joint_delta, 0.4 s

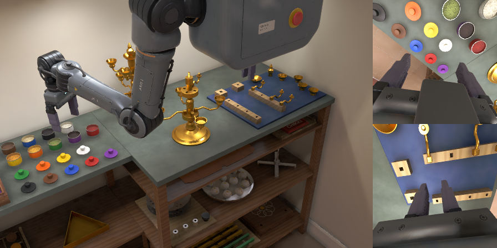R joints 83 59 -123 101 -52 -9 36, 393 -364 123, -1 2 -100, -100 -7 1, 27. L joints 10 3 21 97 -3 -107 16, 460 400 170, 0 0 -100, 57 -82 1, 94. Torso joints 656. Base. Camera -722 682 898, 70 -45 -56, -56 -82 -3

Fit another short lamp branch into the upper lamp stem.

R423503524386553534423500
